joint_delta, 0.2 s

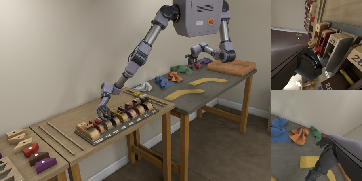R joints -29 -4 127 158 57 -161, 330 -196 1021, 7 -13 -99, 94 -32 11, 96, tips 15 -12 123, 26 105 124, 5 106 125, -16 106 122, -40 102 103. L joints -27 44 52 19 -76 84, -70 716 930, -64 -24 -73, 35 -94 1, 17, tips 16 -32 124, 22 -64 125, 5 -63 124, -12 -43 55, -28 -40 51. Torso joints 787. Base. Camera -1446 1015 1698, 87 -32 -39, -37 -93 -6

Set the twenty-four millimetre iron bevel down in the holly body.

Rt500500500 L499500501500500501486t501486496i499507498m500507498r500500500l500500500 B500500500
